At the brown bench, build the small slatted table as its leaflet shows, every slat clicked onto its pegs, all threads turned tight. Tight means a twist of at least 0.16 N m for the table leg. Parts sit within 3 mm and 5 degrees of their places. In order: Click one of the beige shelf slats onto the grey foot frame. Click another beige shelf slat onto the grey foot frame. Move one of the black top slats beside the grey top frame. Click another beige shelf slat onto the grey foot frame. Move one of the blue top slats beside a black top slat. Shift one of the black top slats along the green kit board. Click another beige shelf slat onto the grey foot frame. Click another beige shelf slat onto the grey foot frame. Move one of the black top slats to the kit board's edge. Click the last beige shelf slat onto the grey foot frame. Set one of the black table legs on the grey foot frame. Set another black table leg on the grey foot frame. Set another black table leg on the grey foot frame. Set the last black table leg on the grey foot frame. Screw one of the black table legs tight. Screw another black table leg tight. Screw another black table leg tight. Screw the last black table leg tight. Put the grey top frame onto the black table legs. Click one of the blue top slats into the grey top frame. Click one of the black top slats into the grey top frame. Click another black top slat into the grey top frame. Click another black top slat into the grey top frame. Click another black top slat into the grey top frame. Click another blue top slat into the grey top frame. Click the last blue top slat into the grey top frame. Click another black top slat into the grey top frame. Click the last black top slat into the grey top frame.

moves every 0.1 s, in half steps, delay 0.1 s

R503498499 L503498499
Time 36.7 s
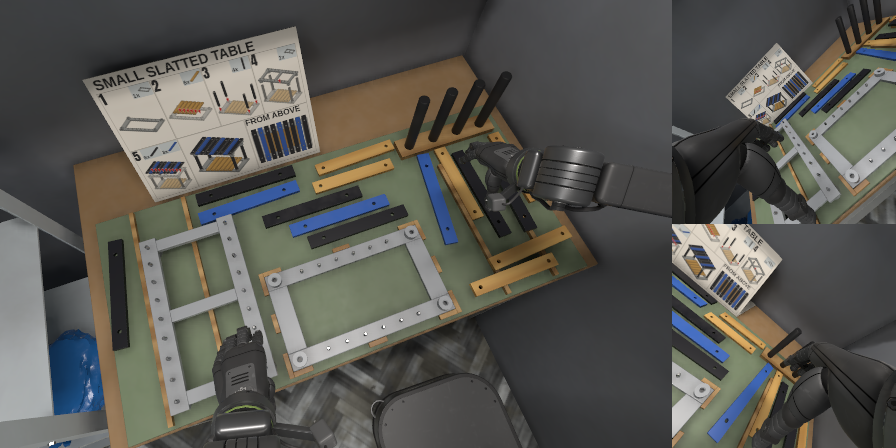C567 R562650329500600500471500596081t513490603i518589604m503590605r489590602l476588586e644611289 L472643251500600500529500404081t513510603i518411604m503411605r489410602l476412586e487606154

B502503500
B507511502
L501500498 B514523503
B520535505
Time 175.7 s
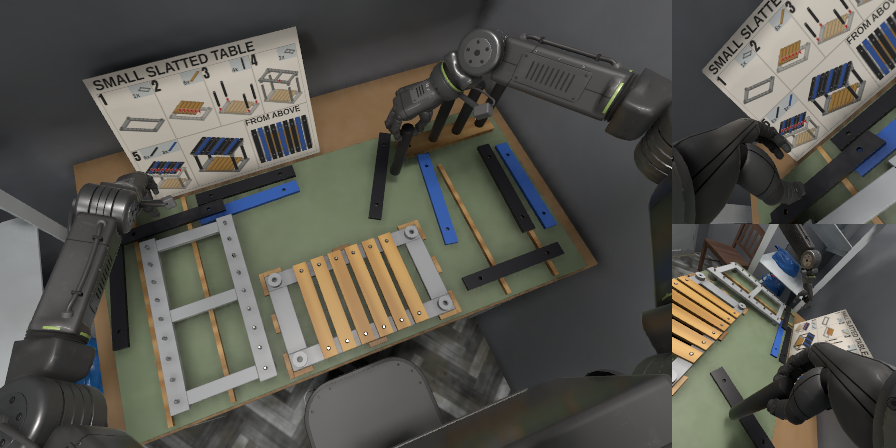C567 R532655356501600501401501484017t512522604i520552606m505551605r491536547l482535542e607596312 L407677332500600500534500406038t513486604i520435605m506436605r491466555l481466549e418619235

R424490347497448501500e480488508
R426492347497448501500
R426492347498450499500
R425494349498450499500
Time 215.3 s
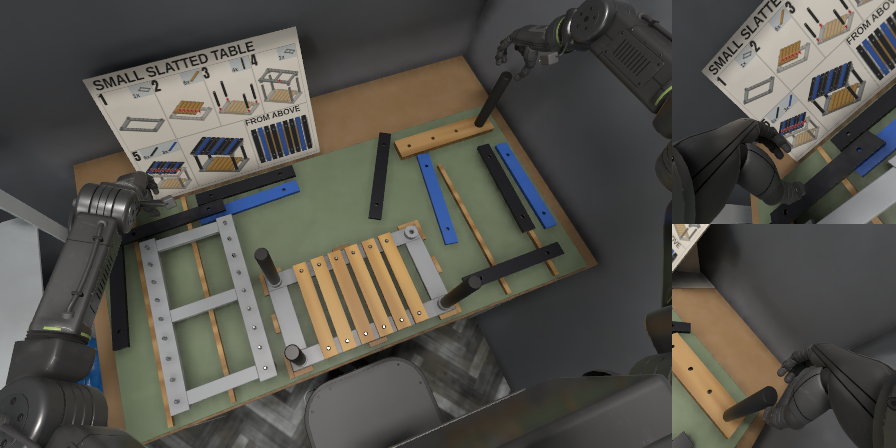C567 R593656401500600500450500587039t513513604i520565606m505564606r492534555l482533550e614598309 L407677332500600500534500406038t513486604i520435605m506436605r491466555l481466549e417620235

R499536496t500504500i500494500m500494500
R501530496t500504500i500494500m500494500
R499522496t500504500i500494500m500494500
R499512496500498500500t500504500i500494500m500494500
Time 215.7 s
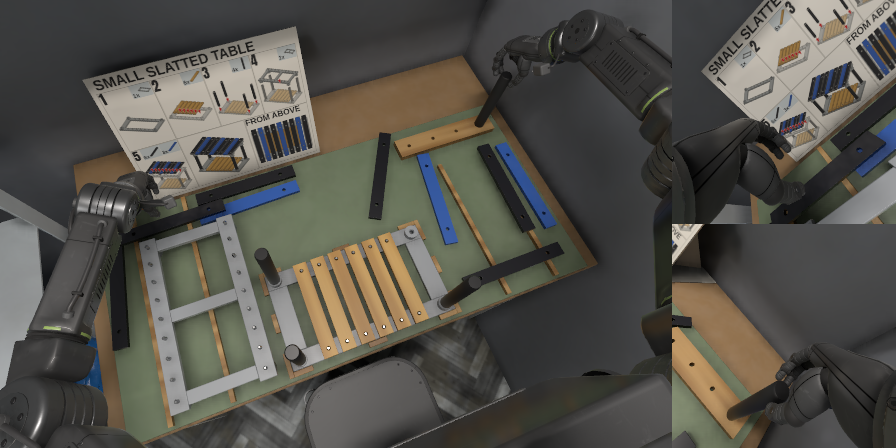C567 R593663401500600500450500587027t513518604i520558606m505557606r492534555l482533550e612602309 L407677332500600500534500406038t513486604i520435605m506436605r491466555l481466549e417620235

R498506495t500504500i500494500m500494500
R499502496500496500500t500499500i500499500m500494500
Rt500505499i500497499m500498499
Rt501513497i499494498m500497497r500500499l500500499
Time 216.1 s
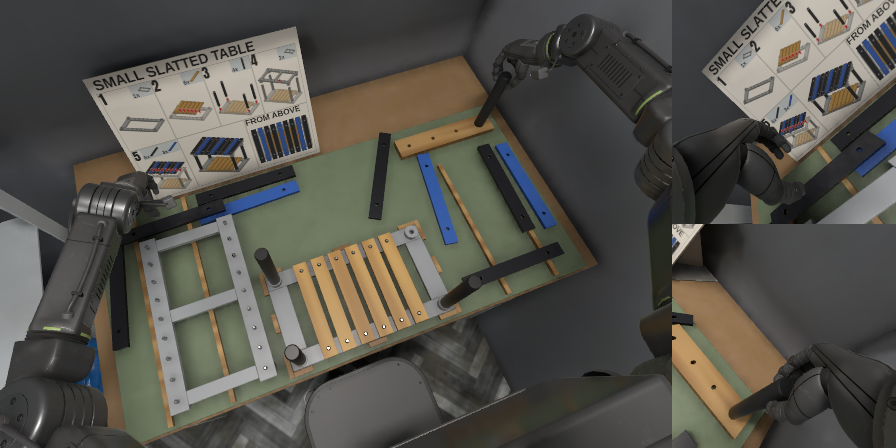C567 R593664401500600500449500586020t512519605i520553606m505551606r492534555l482533550e611603310 L407677332500600500534500406038t513486604i520435605m506436605r491466555l481466549e417620235

Rt502520494i499492497m500494496r500500497l500500498
Rt502517495l501500498
Rr500500498l501500498
Rt501515496i498491497r500500498l501500498
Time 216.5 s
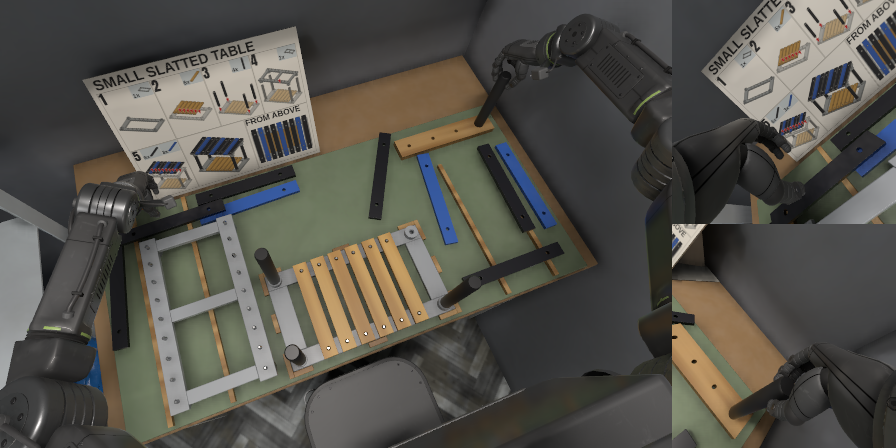C567 R593665401500600500449500586018t513521604i520553605m506551605r492534552l482533548e611604310 L407677332500600500534500406038t513486604i520435605m506436605r491466555l481466549e417620235

Rr500500498l500500498
R499488496 L506494496500498500500t500497500i499501500m500501500l501501501
R498470493502498501500t502516496r500500498l500500498 L514486490500496500500t500491499i499505500m500504500r500500499l501501500
R493454485502490501500e521472495 L528474482500494500500t500497500i500502500m500501500r500501500l501500500
R482450468502476501500e531466490 L541462475500490500500t499501500
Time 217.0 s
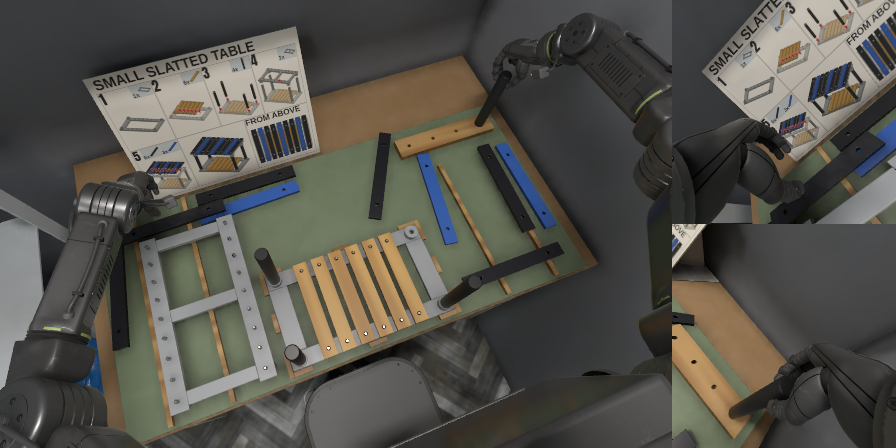C567 R593663401500600500448500586018t512521604i520553605m506551605r492534550l482533545e612603310 L408676332500600500534500406034t513483604i520437605m506437605r491466555l482467550e417620235

R468458448500458500500m499493497r499501498l500501499 L557450467500486500500i500499500m500499500r500500501
R456472429500442500500t502518495i498490497m499492497 L567442463500482500500t500502500
R447484417500430500500l500501499 L574436461500482500500
R444492409500424500500r500501499l500501499 L576434460500480500500
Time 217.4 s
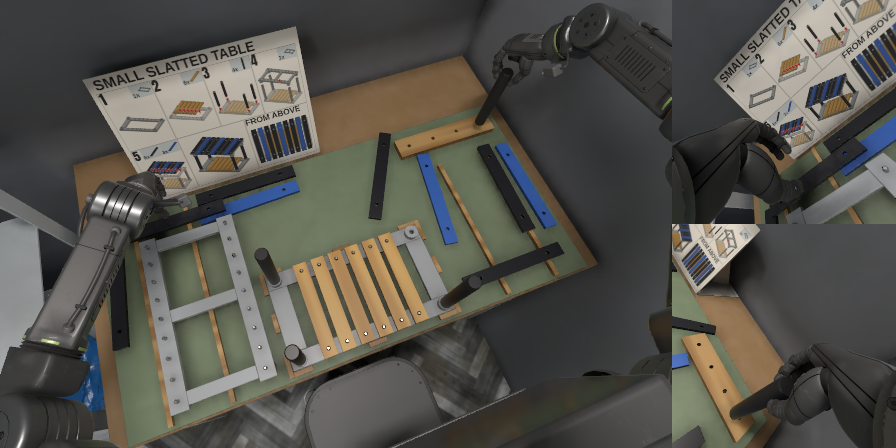C567 R589657395500600500433500574018t513521604i520553605m505551605r491534548l482534544e619598307 L416669327499600500541500409034t512484604i520438605m506437605r492466556l482467550e415618231

R440494408500420500500 L580434457501480498500
R439494405498420499500 L582436455501480498500e494478504
R439494405498420499500 L585442452499480497500e493462512
R439494405498420499500 L590446452498480499500e490426526
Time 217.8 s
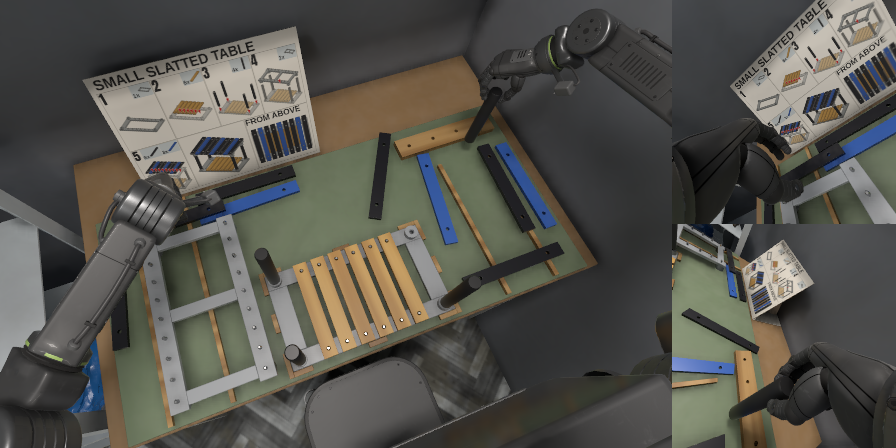C567 R579656380500600501408500539018t513522604i519553606m505551605r492535547l482535543e624598304 L429659321499600501551501414034t513484604i520438605m506437605r492466556l482467550e413616229

R440494408497418501500 L593456449498480499500e491384537
R440494408499418502500 L593464444498480499500e499354549
R440496408499420502500 L590476439498478499500e515344552
R439496405500420500500 L589484437498478499500e533352561
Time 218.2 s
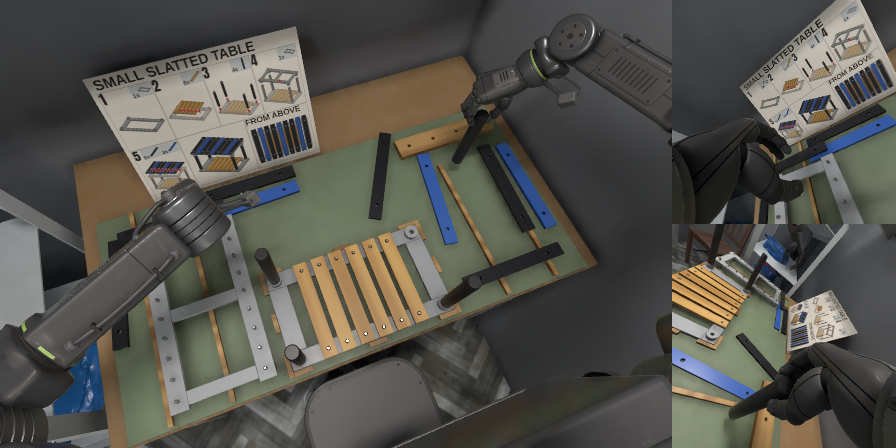C567 R570655365501600501400501494018t513522604i519553606m505551605r492535547l482535543e624598303 L444651313500600501560501420034t513484604i520438605m506437605r492466556l482467550e412601234

R439494405498420499500e472496518 L585492435498478499500e552366568
R439494405498420499500e467488522 L582496438496480499500e563382567
R438494407498420499500e459474525 L571502445496482499500e568406565
R438494407498420499500e454464528 L556512457498486499500e561434556
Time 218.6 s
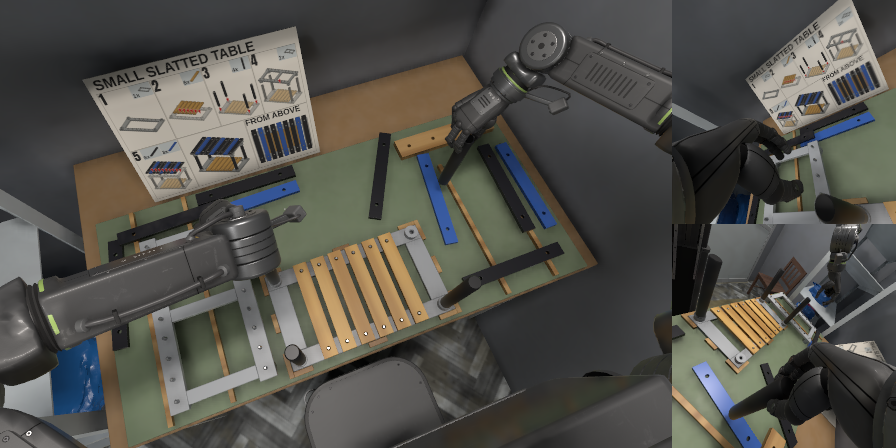C567 R560654350500600501413501451018t513522604i519553606m505551605r492535547l482535543e621598305 L459649303500600501569501428034t513484604i520438605m506437605r492466556l482467550e418578243

R438494407498420499500e445454529 L536522471e553460547
R440494408498420499500e436448530 L519532483e540474536
R442496413498426499500e435452527 L505538491498498499500e534484529
R450498422498434499500e434458523 L499542496e528494527
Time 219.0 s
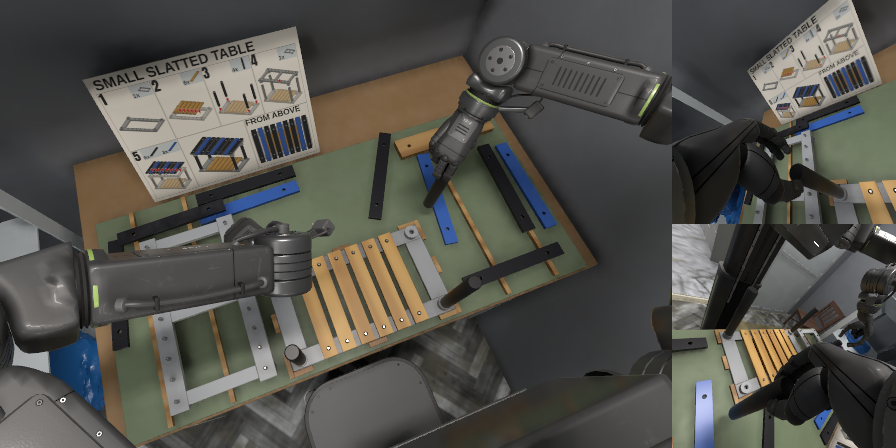C567 R550654336500600501443501418018t513522604i519553606m505551605r492535547l482535543e614591309 L467652298500600501574500433034t513484604i520438605m506437605r492466556l482467550e427569252

R460506439498448499500e443468517 L499540497
R475518459499466502500 L501534498
R487522476499480502500 L501526498
R496516488
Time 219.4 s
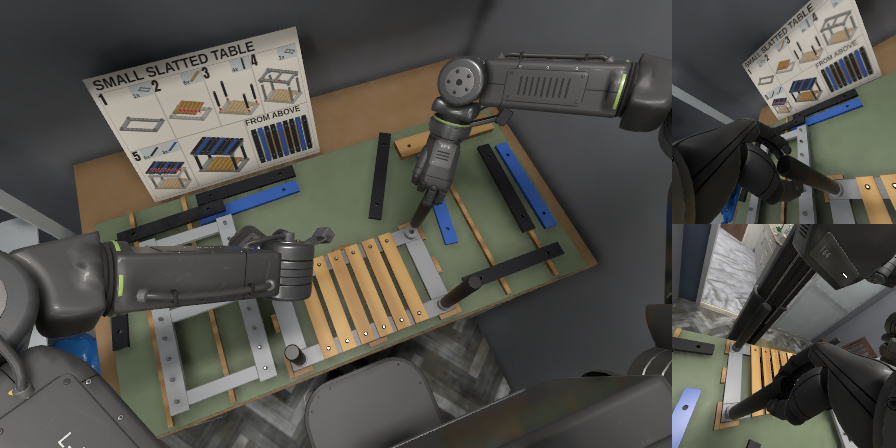C567 R543655325500600501472501404018t513522604i519553606m505551605r492535547l482535543e605585312 L467659298500600500574500433034t513484604i520438605m506437605r492466556l482467550e430569255

hold
hold
hold
R499500497
R498502499499502497500
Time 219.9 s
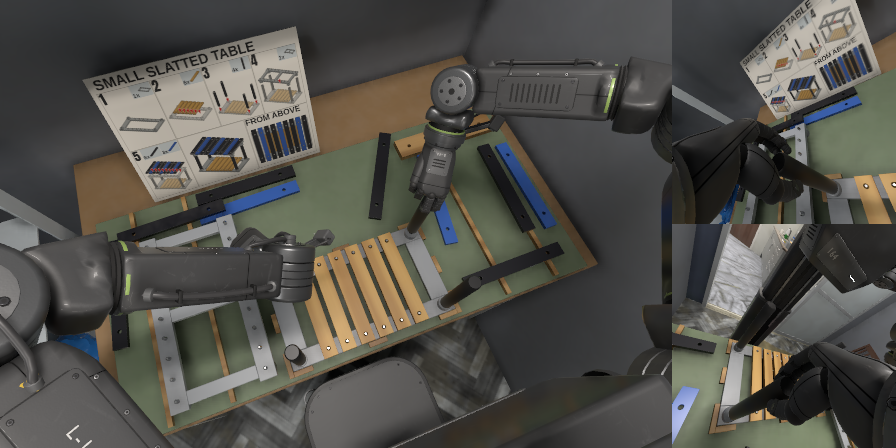C567 R542657324500600500476500403018t513522604i519553606m505551605r492535547l482535543e604586313 L467661298500600500574500433034t513484604i520438605m506437605r492466556l482467550e431571256

R497506501t501518495m500493497r500501500
R499508502499502496500
R500510500499500497500
R501510498
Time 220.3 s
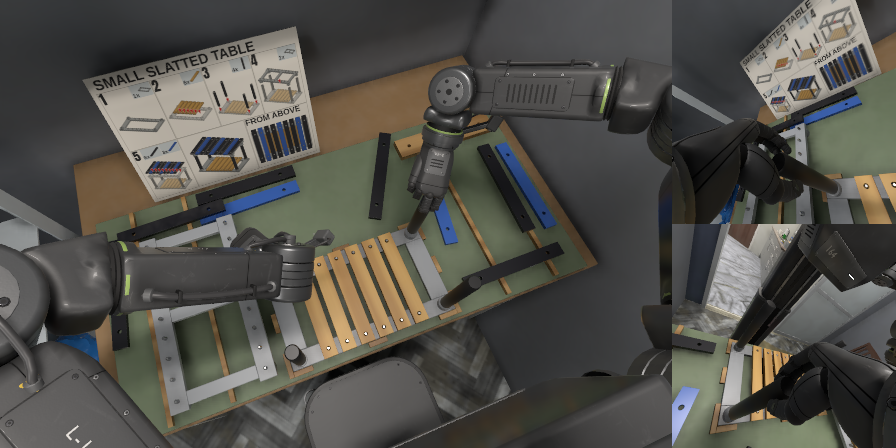C567 R542658324501600500475500403018t512522604i519553606m505551605r492536547l482535543e603586313 L467661298500600500574500433034t513484604i520438605m506437605r492466556l482467550e430571256

R501510498
R499512497
R499512497
hold
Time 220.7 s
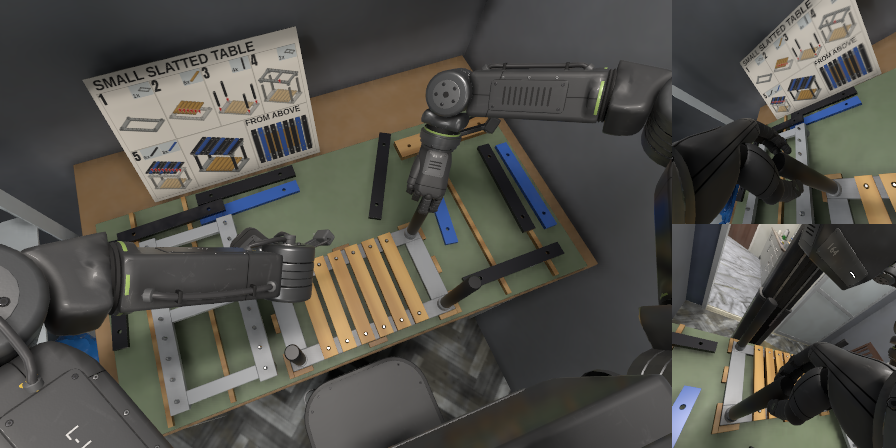C567 R542660325502600499476500403018t512522604i519553606m505551605r492536547l482535543e602588313 L467661298500600500574500433034t513484604i520438605m506437605r492466556l482467550e430571256

hold
R501498498
hold
hold
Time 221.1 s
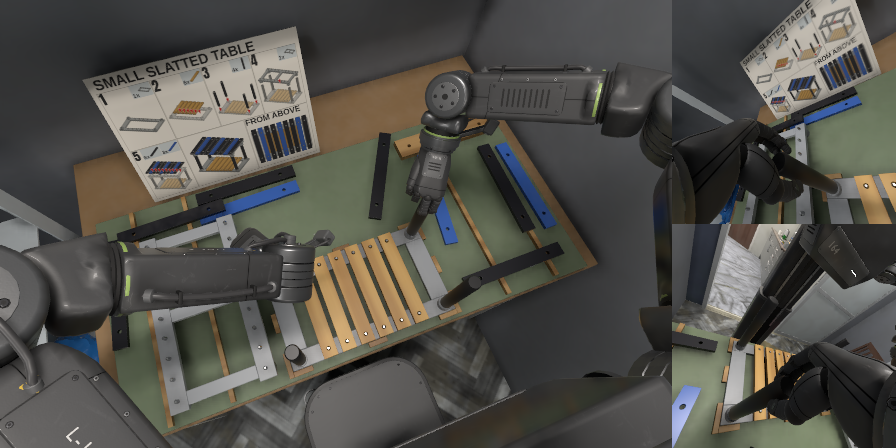C567 R542661324502600499476500403018t512522604i519553606m505551605r492536547l482535543e602588314 L467661298500600500574500433034t513484604i520438605m506437605r492466556l482467550e431571256

hold
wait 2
R501498496501510503500
R503498497503518503500
R506500496503520503500
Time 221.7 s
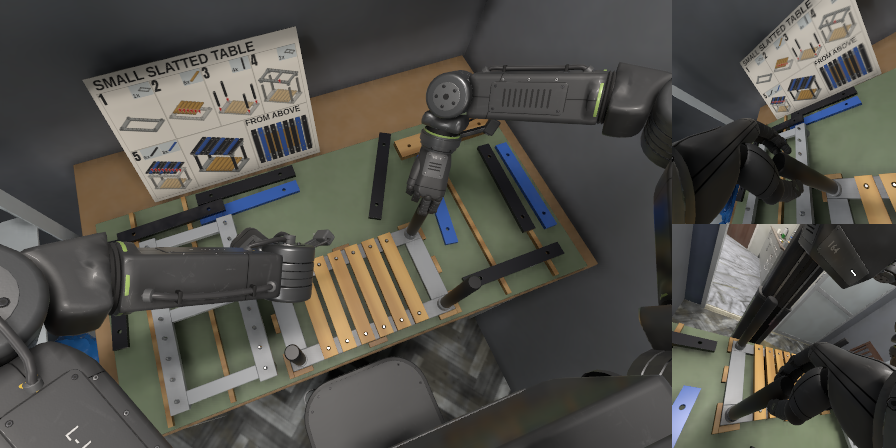C567 R542661324501600499473500404018t512522604i519553606m505551605r492536547l482535543e602588313 L467661298500600500574500433034t513484604i520438605m506437605r492466556l482467550e430571256

R503500497501522503500
R503500497500548500500
R501500498500584500500
R501500498500612500500
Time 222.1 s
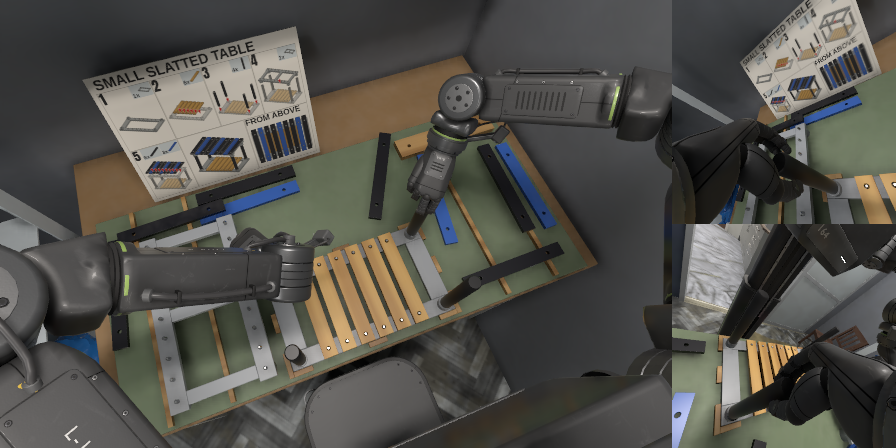C567 R542661324500600500455500410018t510522604i519553605m505551605r492536547l482535543e607588312 L467661298500600500574500433034t513484604i520438605m506437605r492466556l482467550e430571256

R501500498500624500500t504518495
R503500499499628502500
R500500500499626502500e571496456
R502500501501620503500e557492461
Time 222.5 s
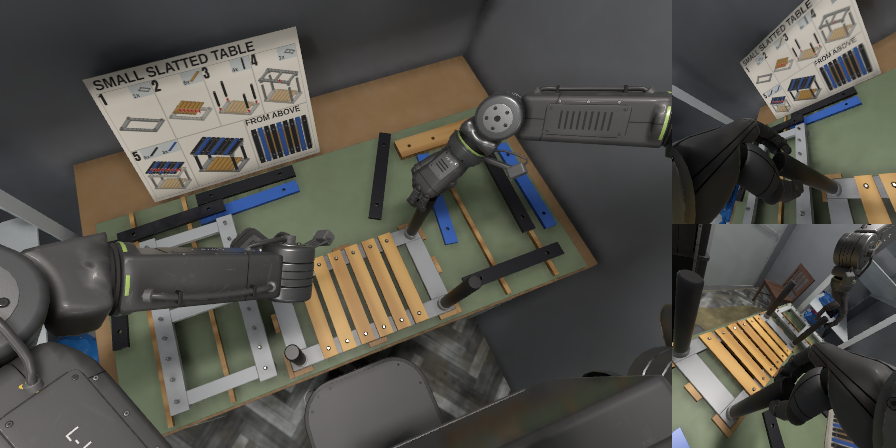C567 R542661325501600500409501460018t510522604i519553605m505552605r492536547l482535543e620588306 L467661298500600500574500433034t513484604i520438605m506437605r492466556l482467550e430571256

R501500498499612502500t506518494m500491496e541492470
R501500496499608502500e530510477
R499500496499608502500e531546479
R501500496501612503500
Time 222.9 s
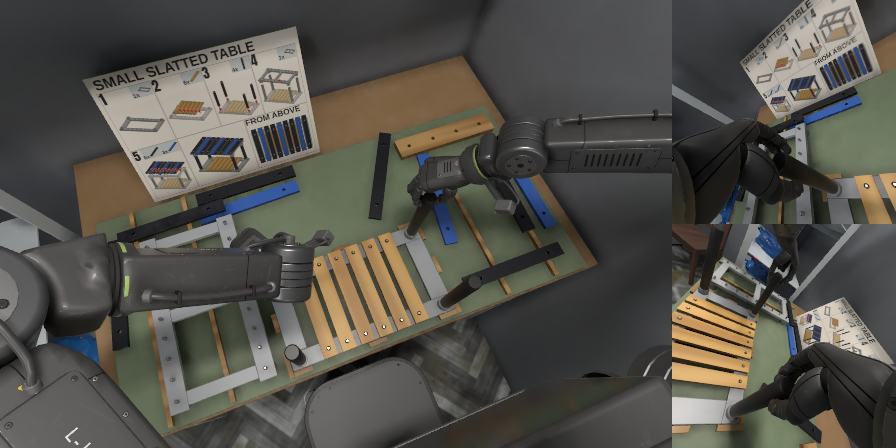C567 R542661325501600499403501523018t511522604i520553606m505552605r492536547l482535543e629587300 L467661298500600500574500433034t513484604i520438605m506437605r492466556l482467550e430571256

R501498498504618501500
R501498498504624501500
R499498497504628501500e446520542
R499498497502630501500e418506557
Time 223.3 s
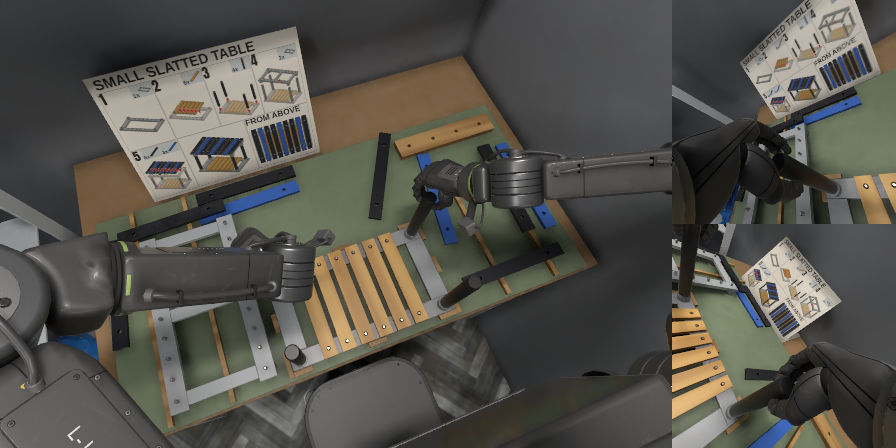C567 R543661325501600499437501578018t512523604i520553606m506552605r492536547l482535543e630595299 L467661298500600500574500433034t513484604i520438605m506437605r492466556l482467550e430571256

R495500496502628501500e380450572 Le501500503
R497500497502616501500e350396569
R500498500503582499500e379392547
Rt506517495i499489496
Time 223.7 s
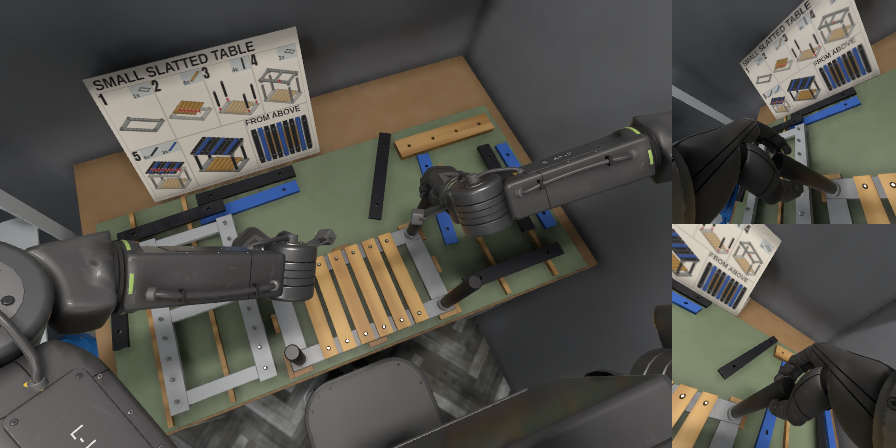C567 R543661325498600499502501600018t511523604i519553606m505552605r492536547l482535543e615590309 L468661298500600500574500433034t513484604i520438605m506437605r492466556l482467550e431571256

hold
hold
hold
R498498499501500498500i498491497m499492497
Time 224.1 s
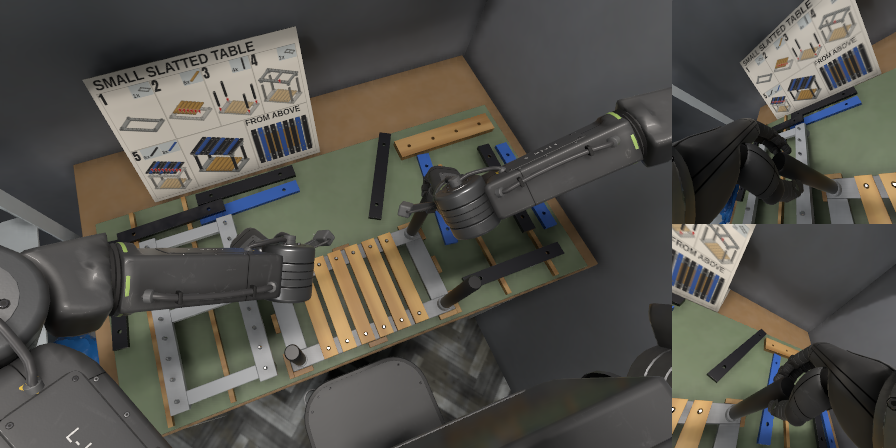C567 R543661325499600500514500599018t512522604i520552605m506551605r492536547l482535543e606581311 L467661298500600500574500433034t513484604i520438605m506437605r492466556l482467550e431571256

R496496499501498498500t502509498i499496499m499497499e493490502
R497496497501494498500t499500500i500501500m500501500e494484500
R499496497501492498500t500499500m501501500e496484499
R499496497500484500500t500499500i500501500m501502500e504490495
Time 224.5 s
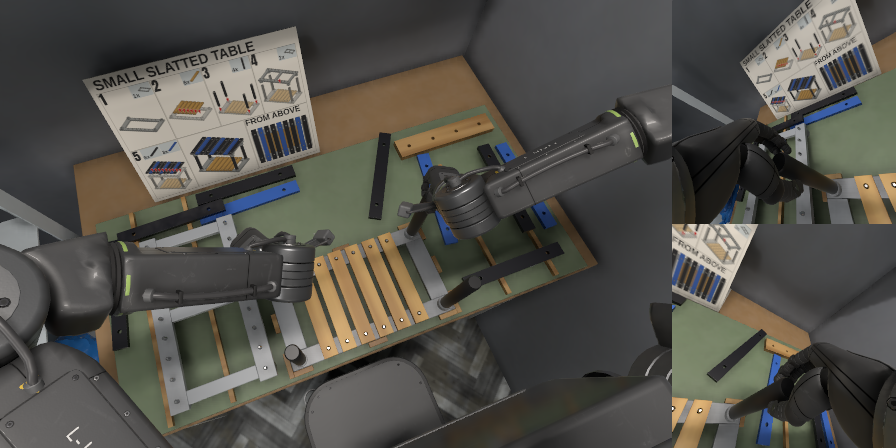C567 R543661325500600500512500599020t511520604i520554605m505552605r492536547l482535543e605580311 L467661298500600500574500433034t513484604i520438605m506437605r492466556l482467550e431571256

R499496497500450500500t500499500i500502500m500502500
R497498497500408500500t500498500i500503500m500503500e593522466
R499498496500376500500e626554446
R501498496502362501500e635570434
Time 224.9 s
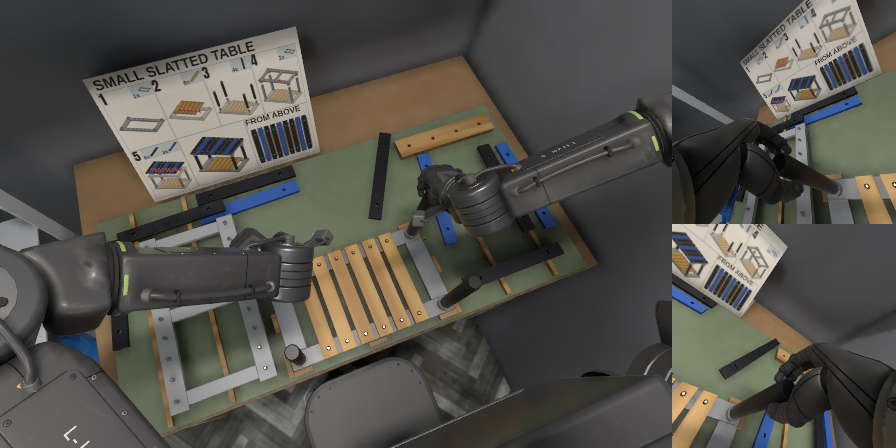C567 R542661325501600499480501598025t511518604i520556605m506555605r492536547l482535543e611579309 L467661298501600500574500433034t513484604i520438605m506437605r492466556l482467550e431571256

R505500498501360503500t501501500i500502500m500503500r500500501l500500501e603550439
R503500499501364503500
R498498499501376504500r500500501e519480483
R496494501501388504500r500499501l500500501e498486499
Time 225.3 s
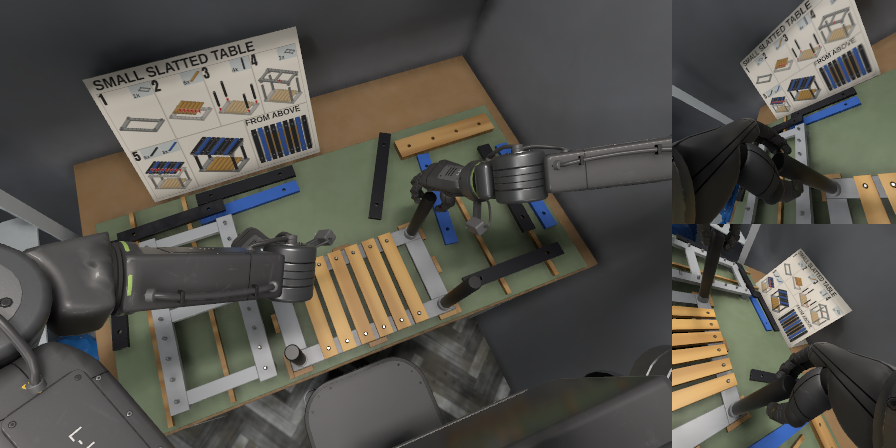C567 R543661324502600499417503555027t512519604i520558605m506559606r492536548l482535544e628587300 L467661298500600500574500433034t513484604i520438605m506437605r492466556l482467550e431571256

R495494502502396505500e496520505
R497494501501388503500t500501500r500498502l500500501e488552515
R499498496501374503500r500498503l501498503
R500496494499364504500t501501500r500498503
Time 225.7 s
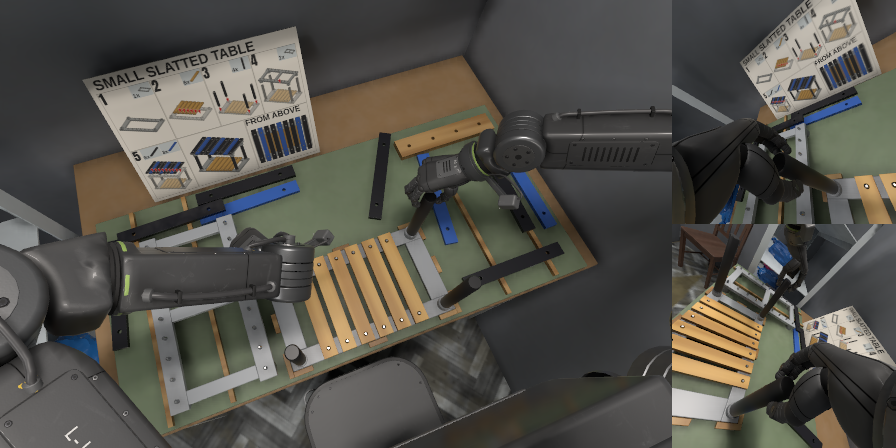C567 R542661325502600501400502496027t512519604i520558605m506559606r492534550l481534545e628588300 L467661298500600500574500433034t513484604i520438605m506437605r492466556l482467550e431571256

R498496493497358503500r500500502l500500502e422528550
R496496494497358503500r500500502l500500501e406510555
R496496494499358502500l500500501e389492553
R498496495499358502500r500500502l500500501e378462549
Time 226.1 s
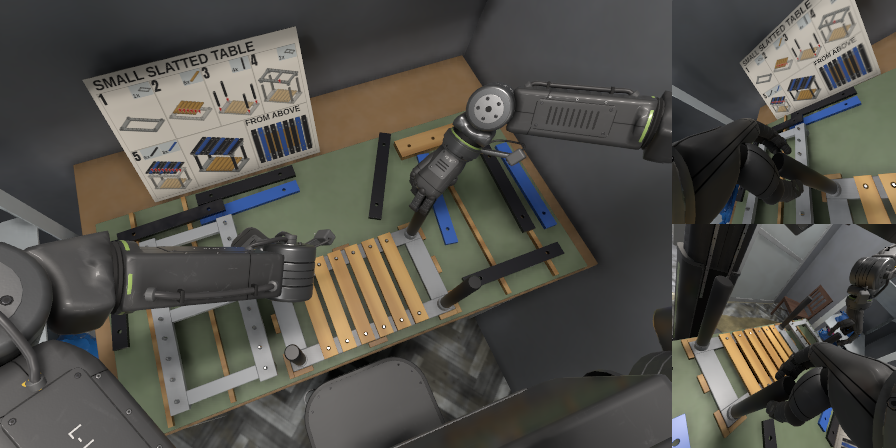C567 R543661325500600500433500426026t513520604i520558605m506559606r492533553l482533548e618594307 L467661298500600500574500433034t513484604i520438605m506437605r492466556l482467550e431571256

R500498494500364500500l500500501e364428542
R503496497501402498500l500500501e388426527
R503496499r500501501l500500501
hold
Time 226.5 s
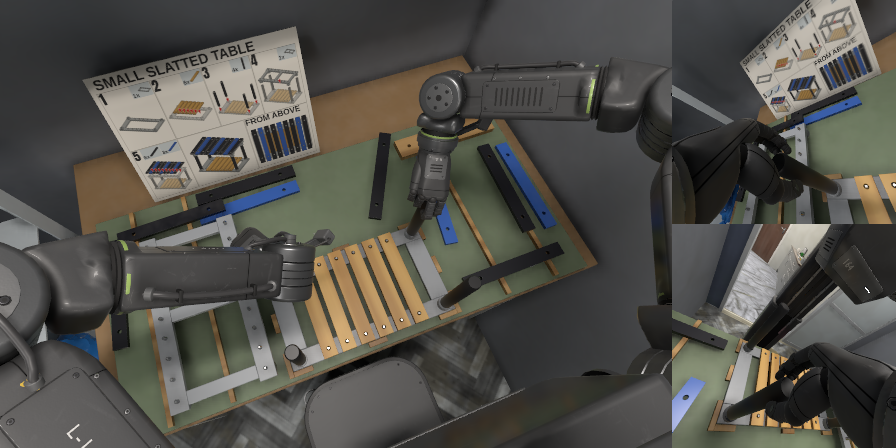C567 R542661324499600499495499400027t513519604i520558605m506559606r492533555l482533549e599586314 L467661298500600500574500433034t513484604i520438605m506437605r492466556l482467550e431571256

Rr500500501l501500501
hold
Rt499502500
hold
